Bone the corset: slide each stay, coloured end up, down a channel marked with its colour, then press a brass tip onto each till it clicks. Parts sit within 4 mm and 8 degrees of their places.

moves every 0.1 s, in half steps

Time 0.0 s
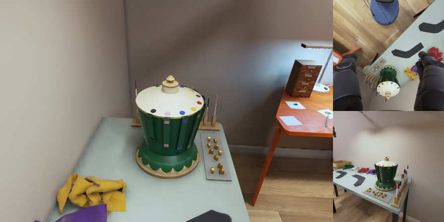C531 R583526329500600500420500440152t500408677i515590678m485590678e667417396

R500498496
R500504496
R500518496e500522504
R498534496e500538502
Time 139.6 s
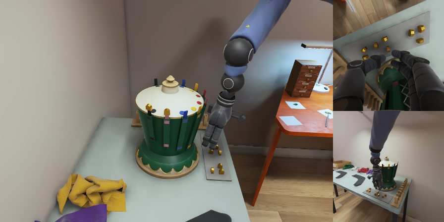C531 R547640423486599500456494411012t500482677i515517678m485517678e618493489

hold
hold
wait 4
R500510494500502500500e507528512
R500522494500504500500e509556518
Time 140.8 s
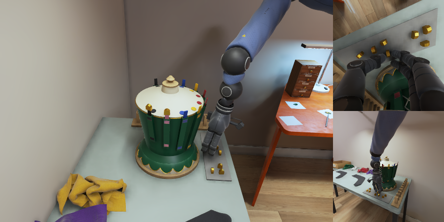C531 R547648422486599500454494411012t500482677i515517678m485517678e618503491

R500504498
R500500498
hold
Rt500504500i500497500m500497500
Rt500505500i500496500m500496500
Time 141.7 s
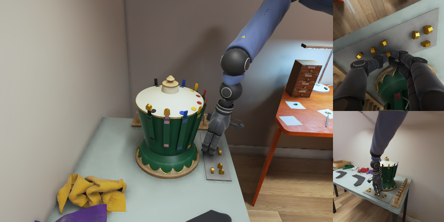C531 R547648422486599500454494411001t500488677i515513678m485512678e618504491

Rt500499500i500501500m500496500
Rt500508497i500494498m500496499
Rt500522489i500482493m500486493
Rt500534479i500472486m500477487
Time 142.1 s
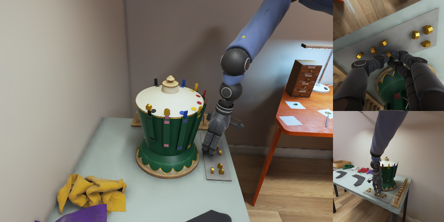C531 R547648422486599500454494411000t500492676i515513678m485505676e618504491

Rt500534477i500468483m500477486
Rt500532479i500467483
hold
hold
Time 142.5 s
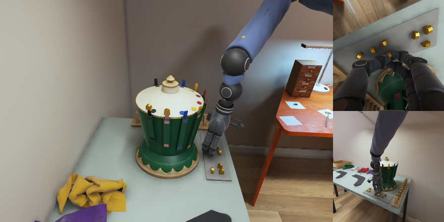C531 R547648422486599500454494411000t500494674i515513678m485502674e618504491

R500482496i500467482
R500466496
R502456496
R508452496
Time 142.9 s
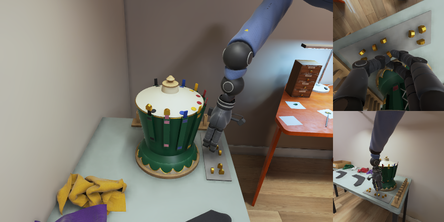C531 R548642422486599500454494411000t500494674i515513678m485502674e619501491

R518442493e522462503
R527428487500498500500e530448503
R525410479500496500500e532438500
R517398471498494500500t500530481i500466482e532432496
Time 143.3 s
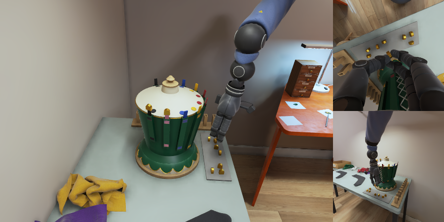C531 R552626419485599500456493411000t500494674i515513678m485502674e625490491

R500388462498492500500e521428487
R486384453498492500500e509428478
R474384449498492500500e501430474
R466386448496492500500e499434470
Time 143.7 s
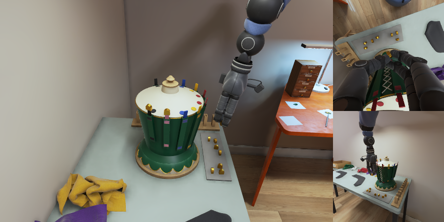C531 R549602410485599497461491408000t500494674i515513678m485502674e627474487

R460388448496490500500e496436468
R456392448498490500500e492442466
R446398451498492502500e486448463
R434404453498492502500e478454461
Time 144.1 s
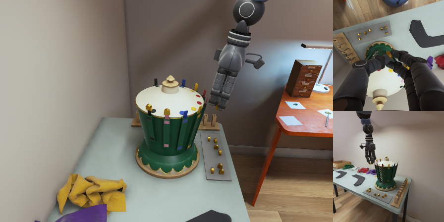C531 R539580400484599495467489406000t500494674i515513678m485502674e625460479

R418416460498492502500e466464458
R408434466498492502500e456476458
R403458475498494502500e452492462
R411480484498496502500i500465481e450504468
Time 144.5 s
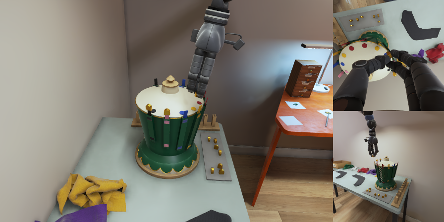C531 R520569395484598492472488405000t500494674i515513678m485502674e616454469

R430506493e455516478
R452522498500498502500
R474528499
R490520500
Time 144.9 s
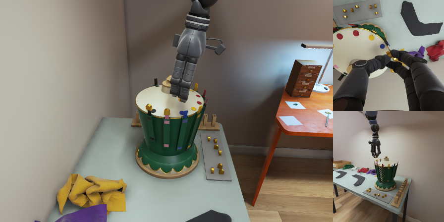C531 R511573394484598492473487405000t500494674i515513678m485502674e608457465

R500510500
R502502498
hold
Rt500529482i500465480
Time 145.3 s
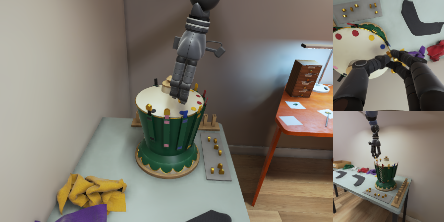C531 R511574395483598492473487405000t500494674i515513678m485502674e607458465

hold
hold
hold
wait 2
R508506490502500496500
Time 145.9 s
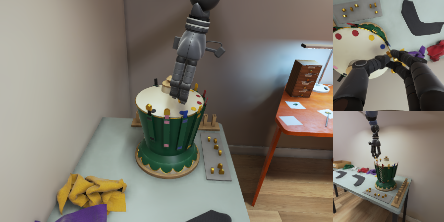C531 R511574395484598492473488405000t500494675i515513678m485502674e607458466

R515512485502502490500
R515520483503502486500
R511522484503502486500
R508520492502502490500
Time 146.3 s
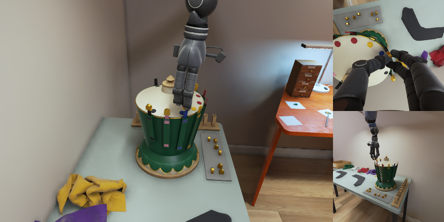C531 R514579392492600494471492405000t500494675i515513678m485502674e603459462

R504512498
R502510500
R500510498
R500508498
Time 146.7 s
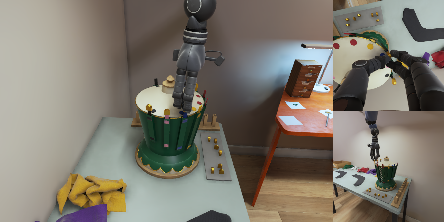C531 R514581393493600494470492405000t500494674i515513678m485502674e601460462

R500508498t500528483i500464479m500481489e496502498
R500508498e498500498
Re496506500
R500506498
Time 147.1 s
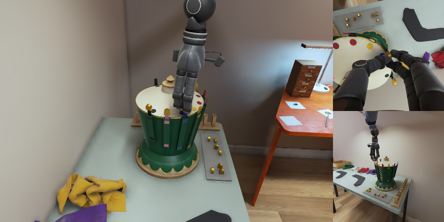C531 R514581393493600494470492405000t500494674i515513678m485502674e601459461

hold
hold
R500510498502500504500
R500512500504498506500
